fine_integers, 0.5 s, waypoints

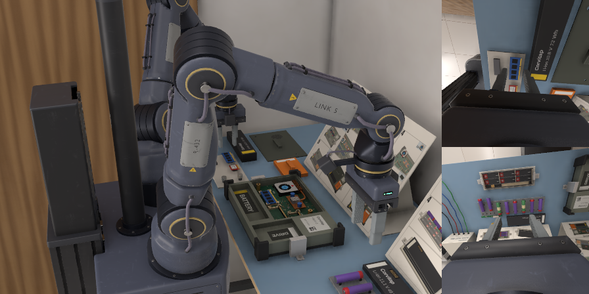R 375 -341 243, 0 0 -100, 0 100 0, 60. L 313 434 65, 0 0 -100, 100 0 0, 35. Base. Camera -84 -1099 845, 21 87 -45, 97 -25 -3
37501,-34084,24304,-19,31390,48,6014,31252,43369,6475,-22188,-22206,-29,3522,0,0,0

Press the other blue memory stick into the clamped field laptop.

37505,-34088,24298,-19,31390,53,6014,31193,43282,4515,-22184,-22198,-34,3522,1,6,2
